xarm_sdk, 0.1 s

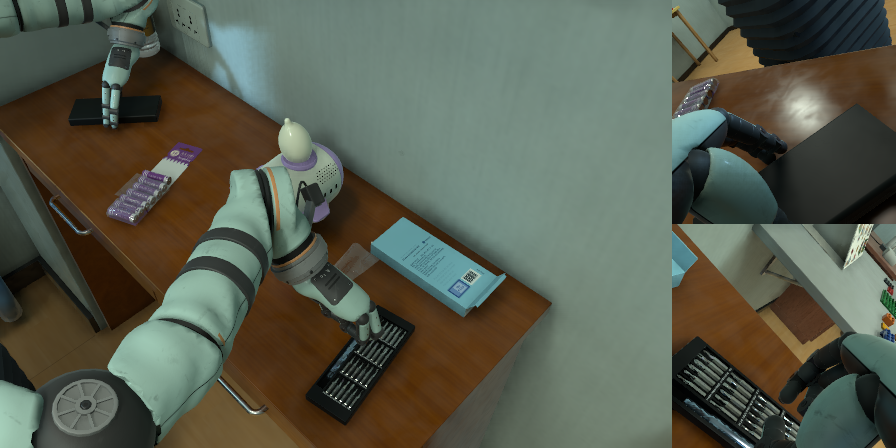R 625 -198 62, 6 3 -100, 46 -89 0, 6, tips 15 26 90, 15 53 92, 5 37 62. L 452 451 16, -25 9 -96, 36 93 0, 80, tips 13 7 104, 18 -85 106, 3 -85 106. Base. Camera 449 -553 678, 28 62 -73, 91 -42 -1
right.set_servo_cartesian([624.6, -198.3, 62.2, 180.0, -4.1, 27.1])
right.set_gripper_position(63)
right.move_thumb(15.0, 26.2, 90.4)
right.move_index(14.9, 52.8, 91.9)
right.move_middle(4.9, 36.8, 62.4)
left.set_servo_cartesian([451.9, 450.8, 15.5, -179.9, -15.3, 158.9])
left.set_gripper_position(839)
left.move_thumb(12.6, 7.1, 104.2)
left.move_index(17.7, -84.6, 105.7)
left.move_middle(3.4, -85.4, 105.5)
base.move(0.0, 0.0, 0.0)

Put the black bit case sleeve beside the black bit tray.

right.set_servo_cartesian([624.7, -198.2, 62.1, 180.0, -4.1, 27.1])
right.set_gripper_position(59)
right.move_thumb(15.1, 25.8, 90.4)
right.move_index(15.4, 52.9, 91.8)
right.move_middle(4.8, 37.1, 62.5)
left.set_servo_cartesian([452.0, 451.0, 15.6, -180.0, -15.3, 158.9])
left.set_gripper_position(732)
left.move_thumb(12.6, 0.9, 104.7)
left.move_index(17.7, -82.6, 105.7)
left.move_middle(3.4, -81.3, 105.5)
base.move(-0.1, 0.2, 0.0)
